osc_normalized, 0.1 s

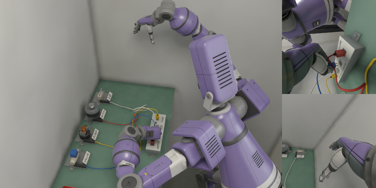R 608 -58 440, 12 -2 -99, 99 5 12, 96, tips 15 -12 123, 21 106 124, 4 106 125, -13 107 122. L 352 128 80, 47 -68 -57, 83 56 1, 5, tips 15 -31 124, 16 -58 125, 6 -45 63, -10 -43 55. Base. Camera -248 847 1208, 51 -52 -68, -72 -69 0

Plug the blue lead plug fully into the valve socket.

[0.000, 0.000, 0.000, 0.000, 0.000, 0.000, -1.00, 0.000, 0.000, 0.000, 0.000, 0.000, 0.000, 0.000, 0.000, 0.000, 0.000, 0.000, 0.000, 0.003, -0.001, 0.000, 0.000, 0.000, 0.000, 1.00, 0.000, 0.000, 0.000, 0.000, 0.000, 0.000, 0.000, 0.000, 0.000, 0.000, 0.000, 0.000, 0.000, 0.000, 0.000]
